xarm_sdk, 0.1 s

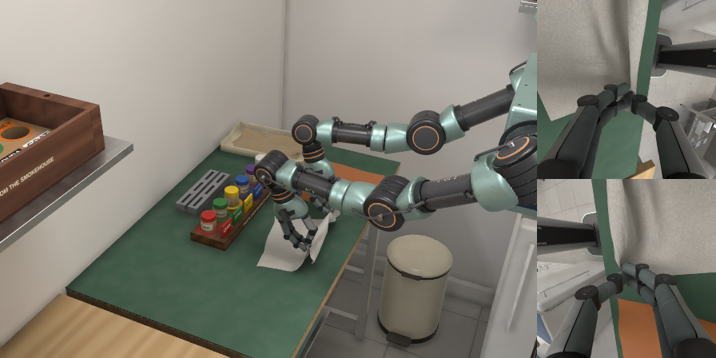R 548 -87 71, -39 11 -91, 92 0 -40, 0, tips 0 -3 145, 12 3 147, -12 5 148. L 546 91 73, -38 -11 -92, -92 -3 39, 0, tips 0 4 145, 12 -4 148, -12 -3 147. Base. Camera 82 1325 1106, 36 -76 -54, -90 -43 2
right.set_servo_cartesian([547.8, -87.1, 71.5, -156.5, -5.5, 87.5])
right.set_gripper_position(0)
right.move_thumb(0.0, -2.5, 145.0)
right.move_index(11.5, 2.7, 146.7)
right.move_middle(-11.5, 5.3, 147.6)
left.set_servo_cartesian([545.8, 91.0, 72.6, 157.2, -5.0, -86.2])
left.set_gripper_position(0)
left.move_thumb(0.0, 4.1, 145.5)
left.move_index(11.5, -3.5, 148.0)
left.move_middle(-11.5, -2.7, 147.2)
base.move(0.0, 0.0, 0.0)

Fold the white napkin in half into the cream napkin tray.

right.set_servo_cartesian([529.1, -87.4, 66.3, -152.8, -5.4, 87.6])
right.move_thumb(0.0, 18.5, 132.9)
right.move_index(11.5, -13.0, 138.2)
right.move_middle(-11.5, -13.7, 137.7)
left.set_servo_cartesian([527.1, 90.7, 67.5, 152.8, -4.8, -85.4])
left.move_thumb(0.0, -18.2, 132.4)
left.move_index(11.5, 16.3, 137.5)
left.move_middle(-11.5, 15.0, 137.5)
base.move(-0.1, 0.0, 0.0)
